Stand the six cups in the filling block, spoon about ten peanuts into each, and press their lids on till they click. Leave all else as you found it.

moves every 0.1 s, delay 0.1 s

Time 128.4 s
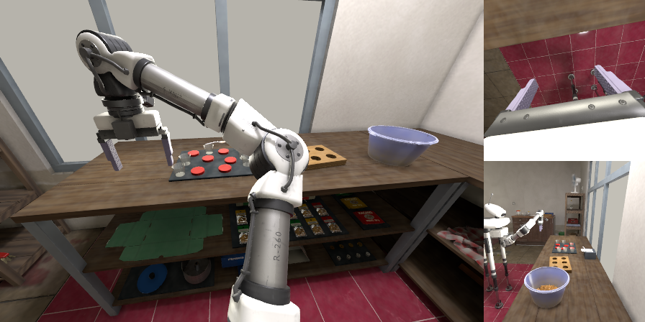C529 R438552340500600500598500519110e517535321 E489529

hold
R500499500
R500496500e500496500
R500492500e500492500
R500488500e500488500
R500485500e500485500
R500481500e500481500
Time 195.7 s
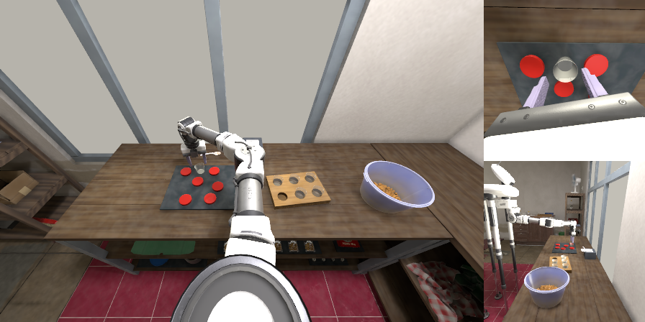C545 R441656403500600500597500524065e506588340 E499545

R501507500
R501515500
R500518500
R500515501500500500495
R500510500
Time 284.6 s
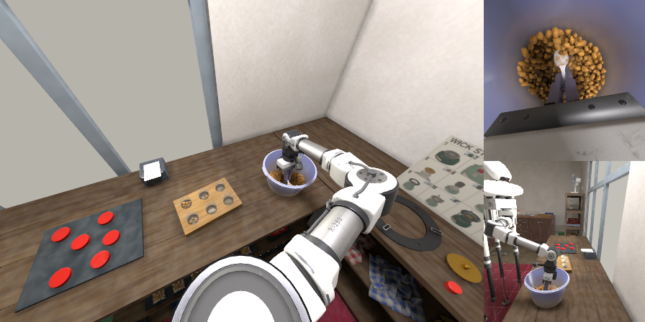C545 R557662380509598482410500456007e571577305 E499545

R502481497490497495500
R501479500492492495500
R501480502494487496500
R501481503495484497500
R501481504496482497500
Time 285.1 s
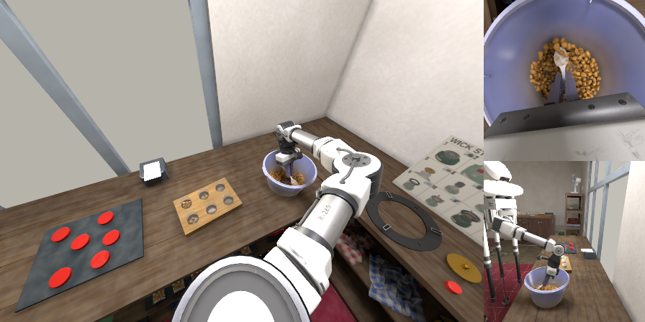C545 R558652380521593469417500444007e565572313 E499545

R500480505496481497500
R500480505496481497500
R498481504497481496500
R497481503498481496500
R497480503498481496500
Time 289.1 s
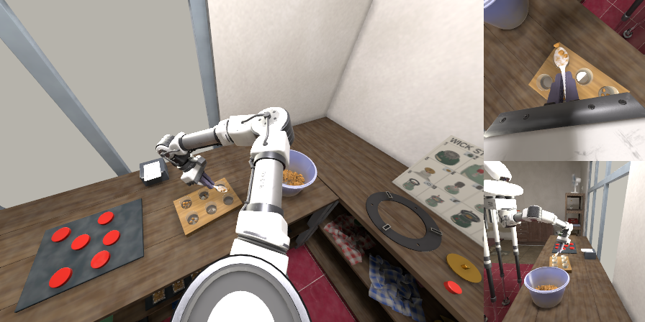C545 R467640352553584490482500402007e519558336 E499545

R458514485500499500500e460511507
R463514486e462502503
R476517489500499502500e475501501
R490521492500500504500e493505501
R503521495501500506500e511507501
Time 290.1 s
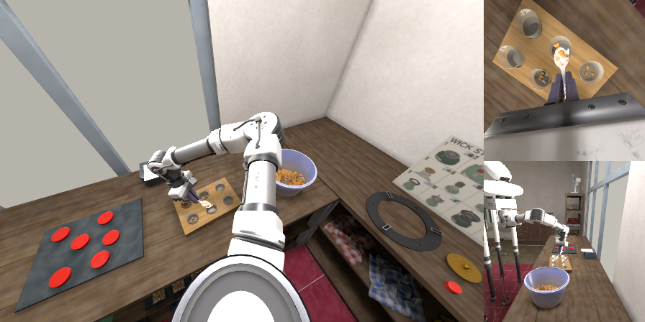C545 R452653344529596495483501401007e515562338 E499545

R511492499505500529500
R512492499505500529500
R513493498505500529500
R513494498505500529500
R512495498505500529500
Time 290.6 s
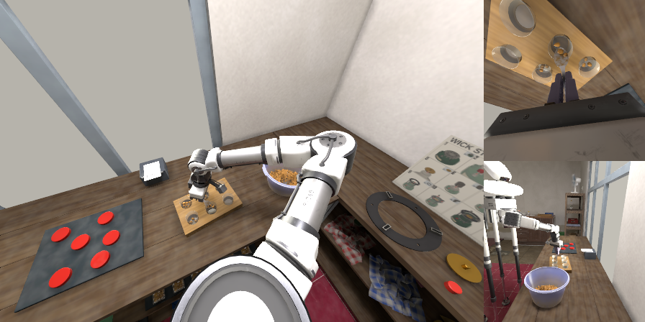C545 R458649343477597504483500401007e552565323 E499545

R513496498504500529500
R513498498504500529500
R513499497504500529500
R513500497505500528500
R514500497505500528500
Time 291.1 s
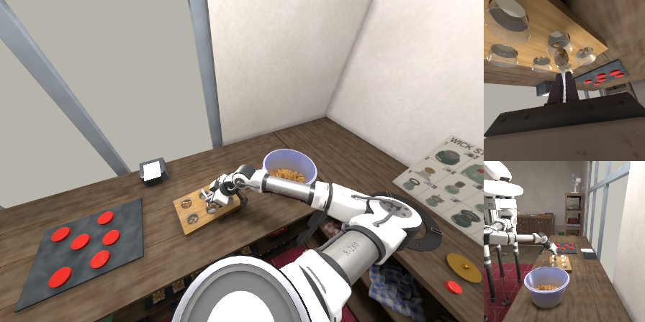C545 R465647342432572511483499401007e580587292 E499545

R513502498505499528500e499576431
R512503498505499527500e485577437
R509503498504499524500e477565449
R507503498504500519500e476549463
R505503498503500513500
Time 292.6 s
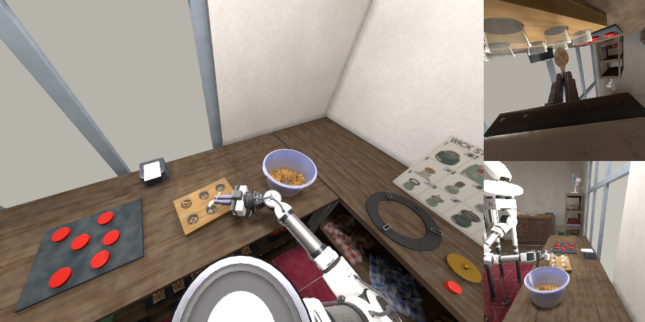C545 R472645341405527516483499401007e574630254 E499545

R513471507499493486500
R526472511499487488500
R537473515499482488500
R543474517500480488500
R546476519501479489500
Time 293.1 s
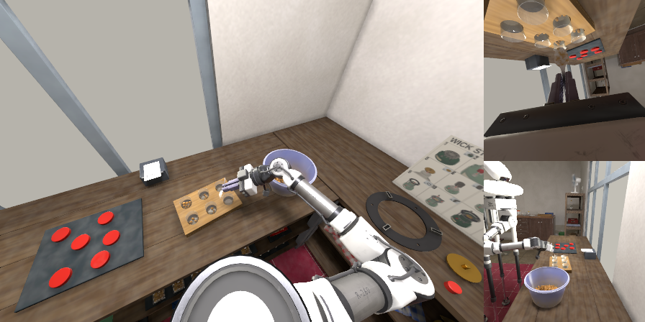C545 R484630346414551496504500400007e583607270 E499545

R548478520502479489500
R550482520503479489500
R551485521504479489500
R552489522504479490500
R553493523505479490500
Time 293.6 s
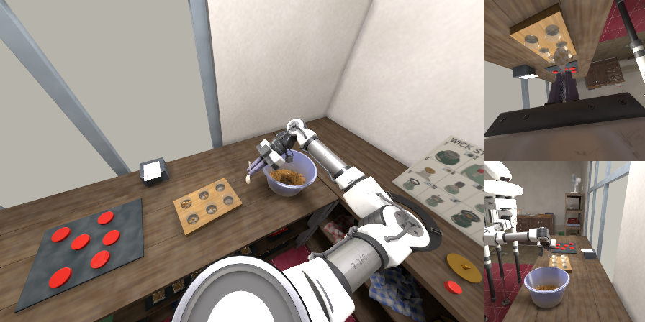C545 R512619359434569468544501410007e580587292 E499545

R554498523506479490500e486469528
R554502524506479490500e483458528
R555506525507480490500e481456526
R553511524508480491500e479462525
R545523518507482493500e483480519
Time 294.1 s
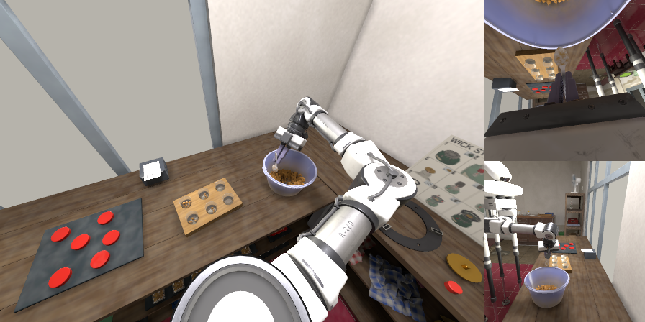C545 R537619370458581459571501429007e573572303 E499545

R533534510505486495500e490501513
R516543499502492498500
R502545491499496500500
R496542490498499501500
R496536494
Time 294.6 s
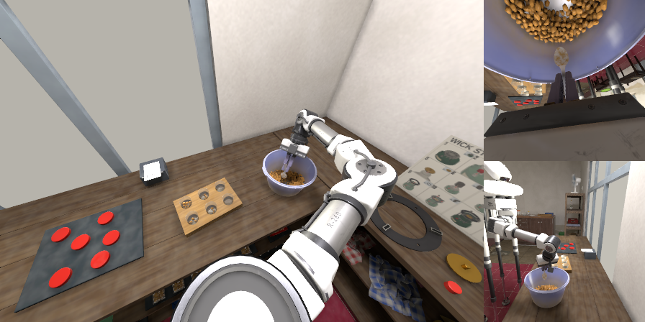C545 R547637372469584456582500443007e569573308 E499545

R498532497
R500529499
R501525502
R503521505
R507516511502500499500
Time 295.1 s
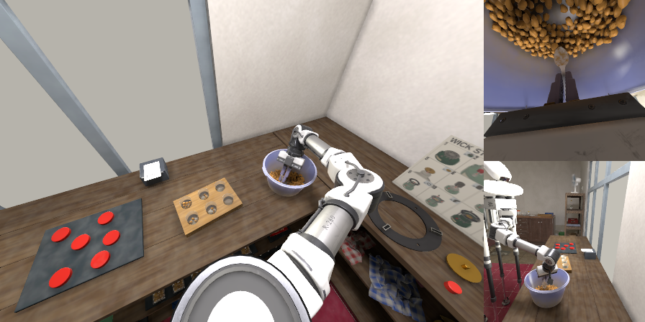C545 R547654372469584455582500443007e568583310 E499545

R512512516504500497500
R515508520508500494500
R515505522512500492500
R514504519515500490500
R511504515516500489500
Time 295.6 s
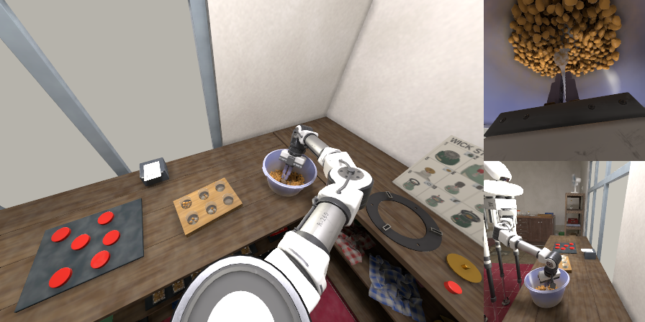C545 R553657381477591467582500443007e566583312 E499545

R509505512516500488500
R506506510516500488500
R505506508517500489500
R504506506517500489500
R504506505517500489500
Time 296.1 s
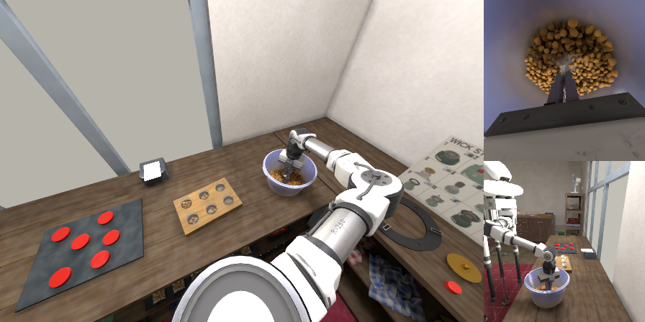C545 R557661386499600498582500443007e574576302 E499545

R504506505516500489500e510492484
R504500505515500490500e508492487
R503493505513501491500e506490489
R503485504511501492500e504486491
R502481503509503493500
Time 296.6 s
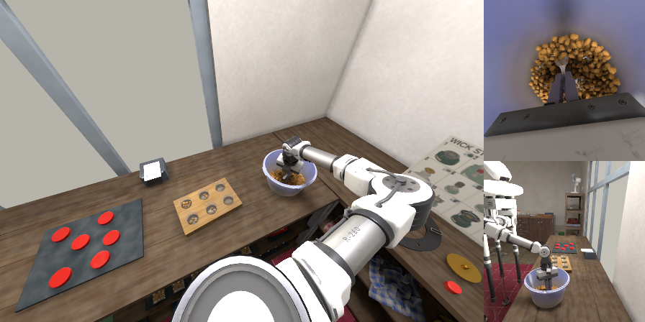C545 R558660388515597521582500443007e578572296 E499545

R501481500507508495500
R501483498505514496500
R501485497503517496500
R500485497502519497500
R500485496502519497500
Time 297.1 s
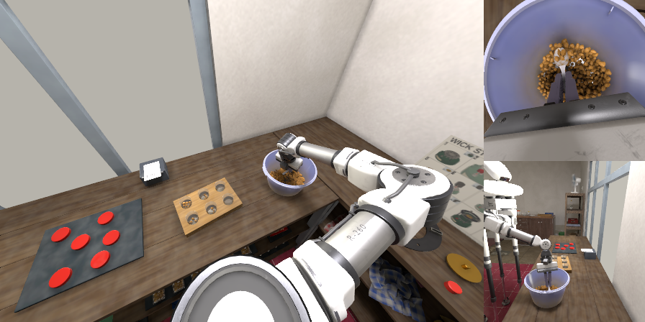C545 R559651388528592526568500427007e577564295 E499545

R500485496502519497500
R499486496502519497500
R499486496502519497500
R498485497501519497500
R497485498501519497500
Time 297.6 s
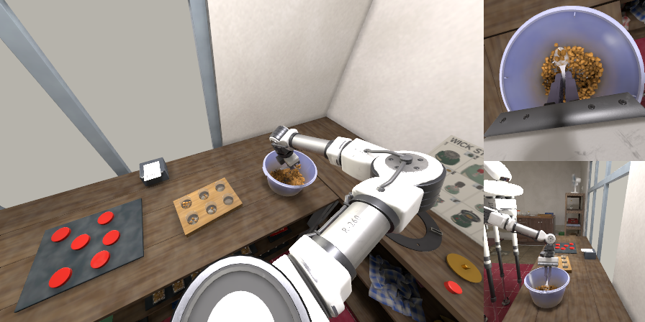C545 R559642385542590516536500407007e573559300 E499545

R497485498500519497500
R497485498500519496500
R497485498500519496500
R497485498500519497500
R496485498500519497500
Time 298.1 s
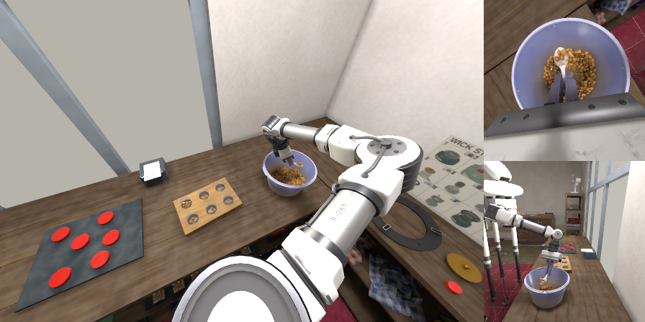C545 R557635384549587502505500400007e568556306 E499545

R496485498500518497500
R497488499500514497500
R498492499500510498500
R499496499500505499500
R499499500500502500500
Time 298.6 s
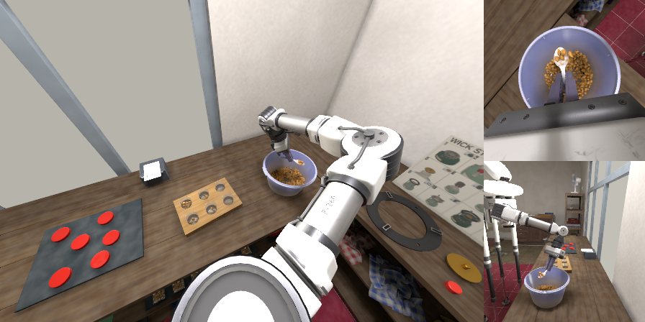C545 R556629384552585489479500402007e562555311 E499545

R500500500
hold
hold
hold
R494499498
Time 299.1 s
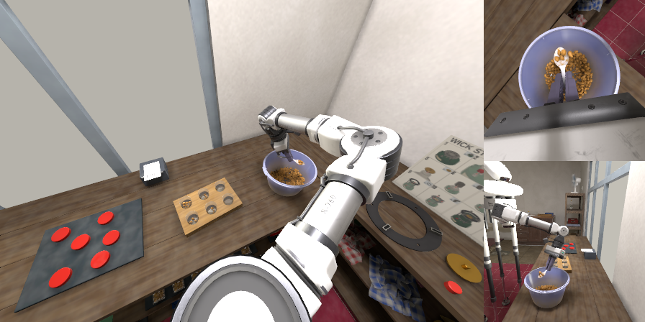C545 R556629384552585489478500402007e562555311 E499545

R487499495
R479499491500499500500
R472500488500498500500
R464500485500497500500
R458500482500497500500
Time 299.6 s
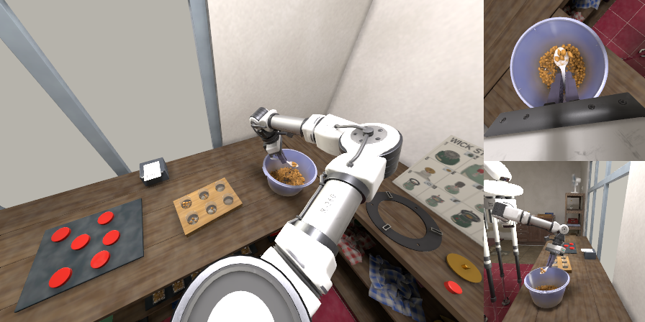C545 R546629379552585490480500402007e561553312 E499545

R455500481500498499500
R454500481500498499500
R454502481500497500500e488503512
R454503480500497501500
R454504480499497500500
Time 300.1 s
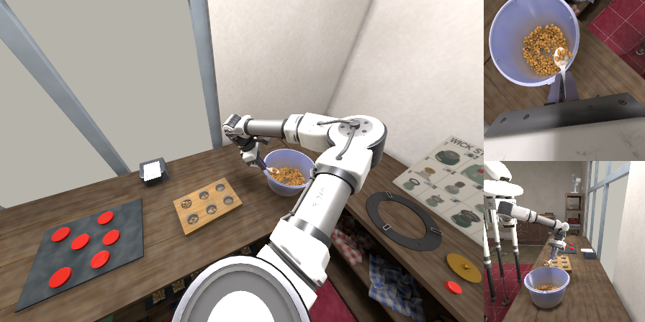C545 R522630369553584493485501401007e556552316 E499545

R454503481499497500500
R454504481500497500500
R454505480500498500500
R454506480500498500500
R454506480500497500500
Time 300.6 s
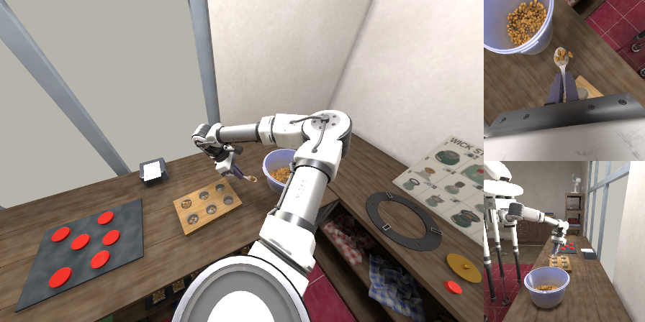C545 R498632359554584495490500400007e545553324 E499545

R454507481500497500500
R454508481499497500500e464500516
R454508481499497500500e459495514
R454508480500497500500e459499513
R455509480500497500500
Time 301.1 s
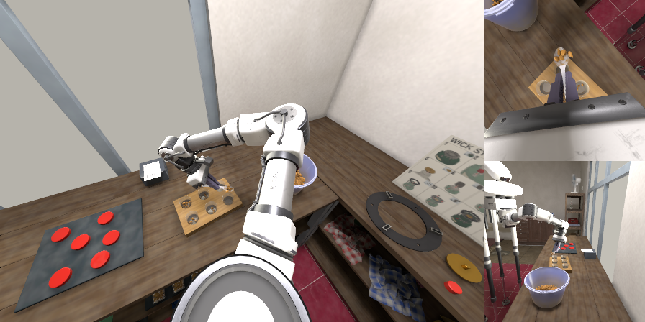C545 R473635349554584498496500400007e527554333 E499545

R455510481
R455510481500498500500
R455511480500497500500
R455512480500497500500e452500502
R456512481500497501500e451499499
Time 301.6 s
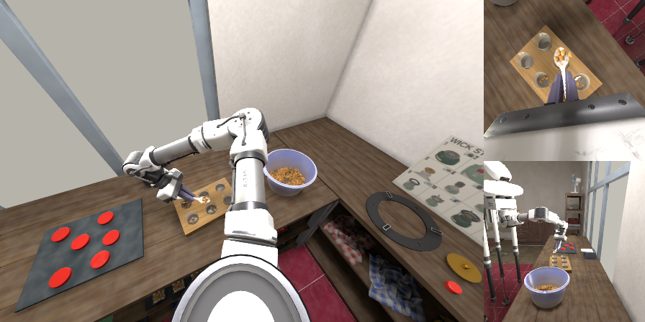C545 R450641338555584500501500400007e505559339 E499545

R458511483500497501500e456505498
R463513484500497501500
R476517487500498502500
R489521492500499503500
R502521497500500506500
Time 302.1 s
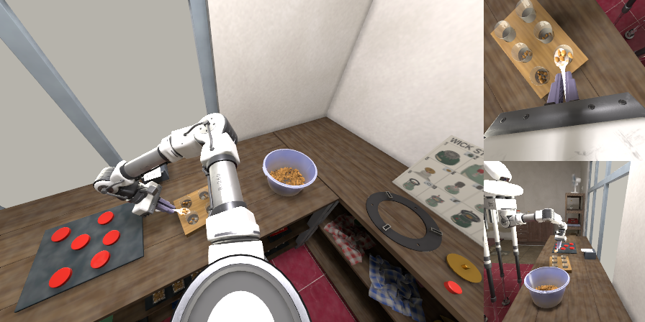C545 R432648330553585503505500400007e484563338 E499545

R509517500499500509500
R510507501499500516500
R506498500499500522500
R506493501499500526500
R507492501499500528500
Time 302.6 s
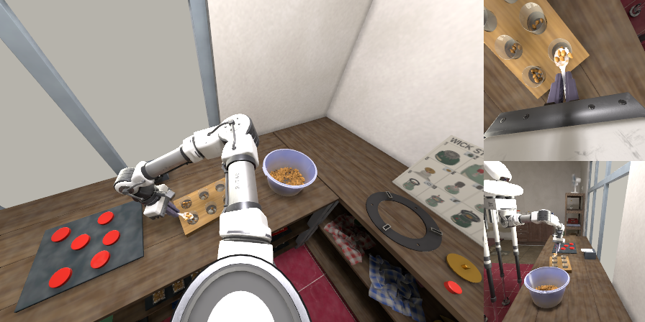C545 R435653330529596502505500400007e498564340 E499545

R508492501498500529500
R509492501498500529500
R511493501498500529500
R512494501498500529500
R513495501498500529500
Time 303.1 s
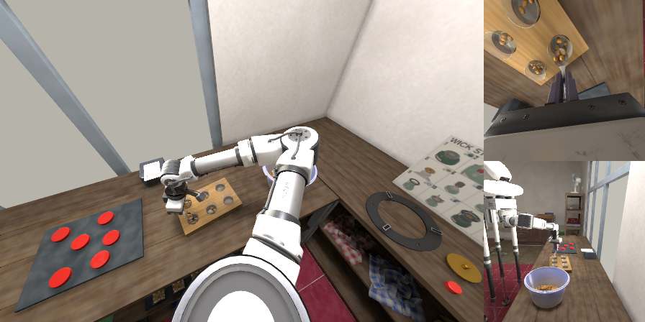C545 R440649330477597499505500400007e537568332 E499545

R513496501498500529500
R513498501498500529500
R513499500498500529500
R513500499498500529500
R513501500499500529500e526566432
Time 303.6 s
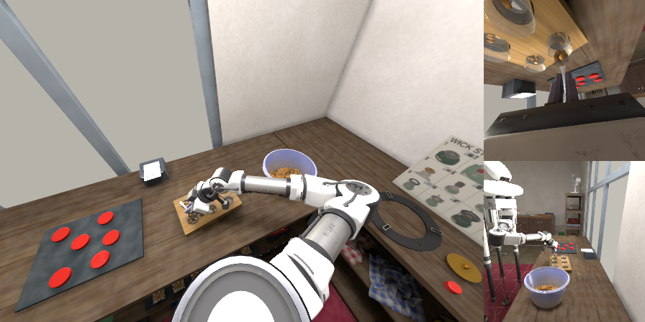C545 R447647330431572496505499400007e570590306 E499545

R513503501499500529500e512571431
R512504500499499528500e497571435
R510504500499499524500e488560446
R507503500499499519500e483548459
R505503500499500513500e486531474
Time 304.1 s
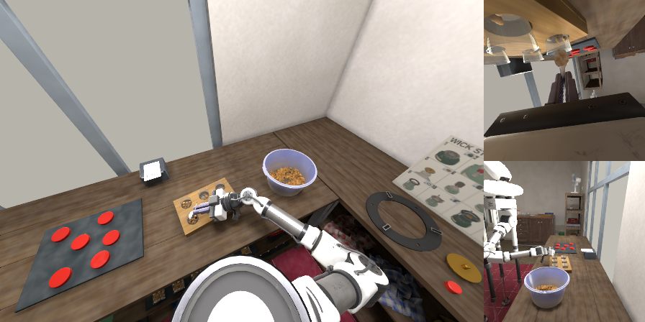C545 R453649331405529495505500400007e573629269 E499545

R503502500500500509500e490519484
R502501500
R501500500500499502500
hold
R500500500
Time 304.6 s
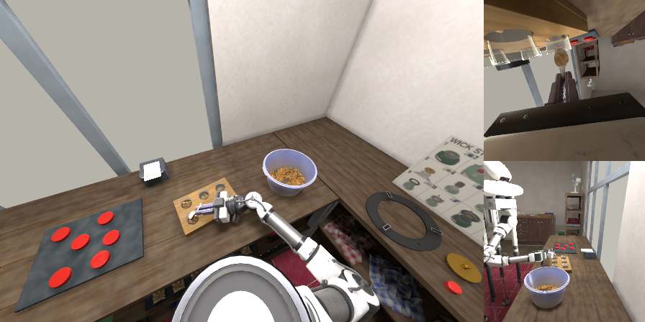C545 R454649331402521495505500400007e570634265 E499545

hold
hold
R499494500500500496500
R498486500500501492500
R499478503501502488500
R502474508501504485500
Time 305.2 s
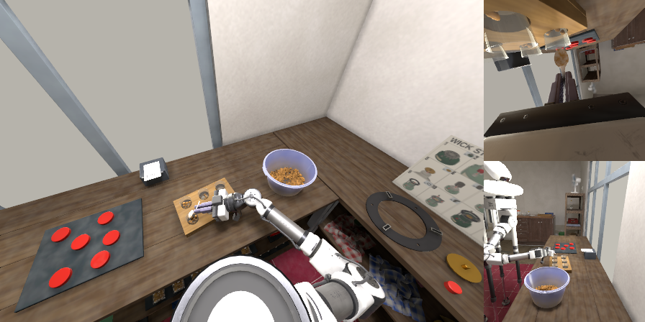C545 R454645331404528495505500400007e572630268 E499545

R513477521500511486500
R525483534499518489500
R535485543499522491500
R539484545499523492500
R541484544498524492500
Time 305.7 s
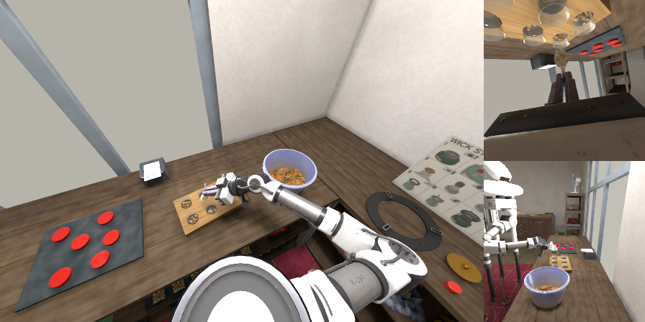C545 R467634348416550522474500403007e584600275 E499545

R543483542497525492500
R545481539496525492500e507443499
R546480537495525493500
R548481535495525493500
R550482533495525493500
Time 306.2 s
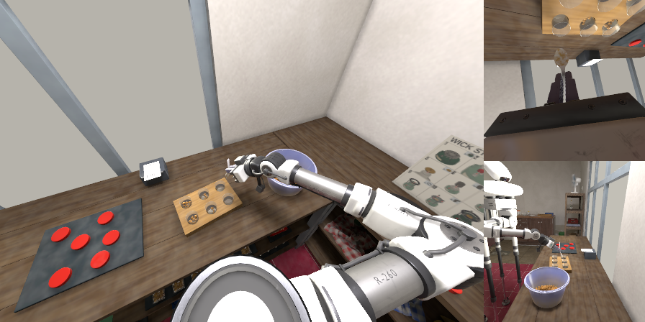C545 R488625367438562548438499421007e587576275 E499545

R551483531494524494500
R553485529493524495500
R555488526492525495500
R556491524492525495500
R557494521492525496500
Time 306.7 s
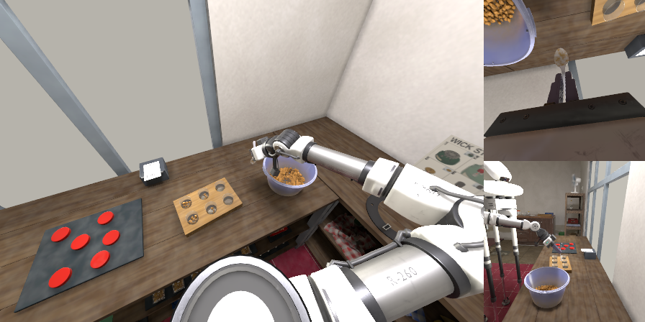C545 R516618382469574560411499455007e585558273 E499545

R558498519492524497500
R558504516491524498500
R558510514491524499500e494490510
R554518512492523499500
R547526512494520499500
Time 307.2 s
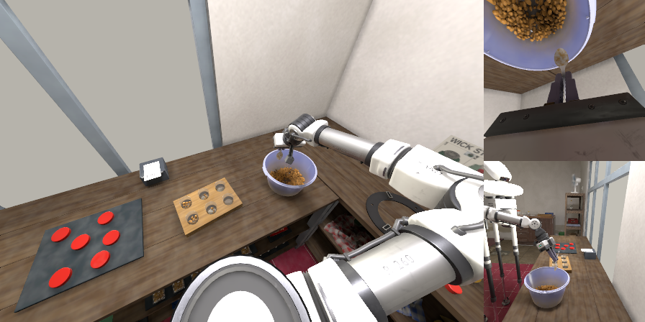C545 R546619391498583555400499497007e582551277 E499545

R531536514498513499500
R516543516501506499500
R505544514502502499500
R501540511502500500500
R499535506502500500500
